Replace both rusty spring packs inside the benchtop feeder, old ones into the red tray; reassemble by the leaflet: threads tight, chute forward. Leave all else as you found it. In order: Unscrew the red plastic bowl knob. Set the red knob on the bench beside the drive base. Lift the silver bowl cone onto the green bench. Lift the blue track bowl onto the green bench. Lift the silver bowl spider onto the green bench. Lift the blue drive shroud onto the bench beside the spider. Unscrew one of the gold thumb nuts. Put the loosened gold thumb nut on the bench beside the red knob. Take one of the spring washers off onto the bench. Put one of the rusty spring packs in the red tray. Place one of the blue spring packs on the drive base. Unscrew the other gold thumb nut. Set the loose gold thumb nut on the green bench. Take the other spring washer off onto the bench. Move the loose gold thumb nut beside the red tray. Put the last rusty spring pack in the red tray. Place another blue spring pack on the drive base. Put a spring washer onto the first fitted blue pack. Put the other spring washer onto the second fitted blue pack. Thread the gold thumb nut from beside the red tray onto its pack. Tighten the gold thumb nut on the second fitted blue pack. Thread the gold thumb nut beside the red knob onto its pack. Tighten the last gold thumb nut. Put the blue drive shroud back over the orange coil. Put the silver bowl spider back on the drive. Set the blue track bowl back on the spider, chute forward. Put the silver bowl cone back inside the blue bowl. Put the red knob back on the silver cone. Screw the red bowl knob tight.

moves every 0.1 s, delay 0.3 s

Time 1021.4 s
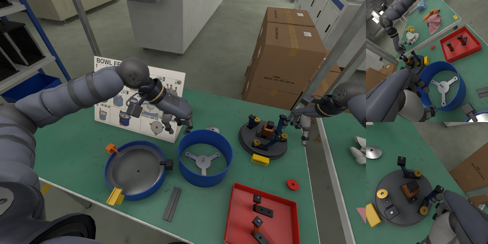C548 R604622346493594466493533594071t515488623i515605623m506543574r490540566l478539560e618565261 L495600332500600500400500505017t515476624i515431625m506457574r490460566l478461559e397570314 E520548

R500507499
hold
R500500500
hold
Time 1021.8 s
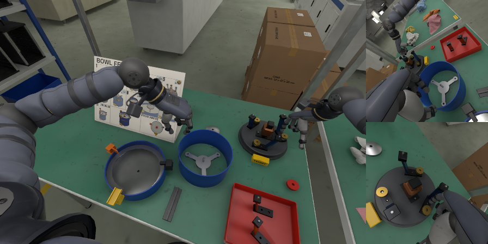C548 R603628346493594465493534594071t515488623i515605623m506543574r490540566l478539560e617567261 L495600332500600499400500505017t515476624i515431625m506457574r490460566l478461559e397570314 E520548

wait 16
R501500499
R503500498500501499500
R504500496
R504500496
